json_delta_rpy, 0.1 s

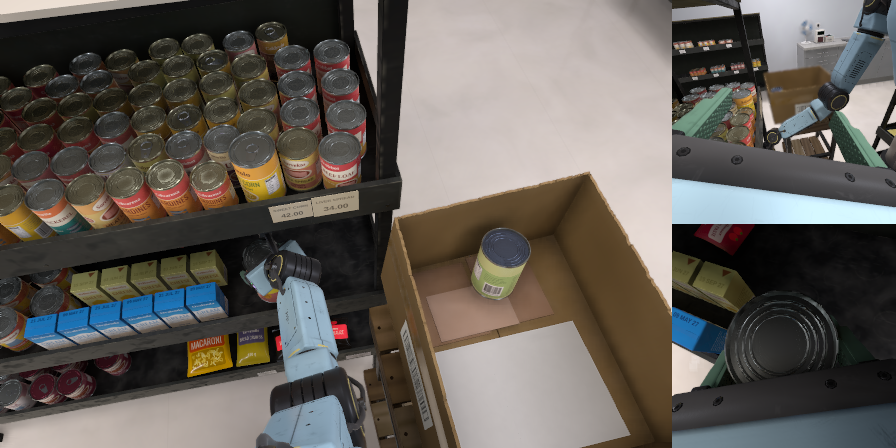R 519 -152 813, 56 37 -74, 55 -84 0, 83. L 374 106 1318, -13 -99 -7, -94 15 -31, 110. Camera 48 -287 1675, 52 -3 -85, -17 -98 -6

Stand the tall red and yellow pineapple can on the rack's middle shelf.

{"right": {"grip": 0.66}}
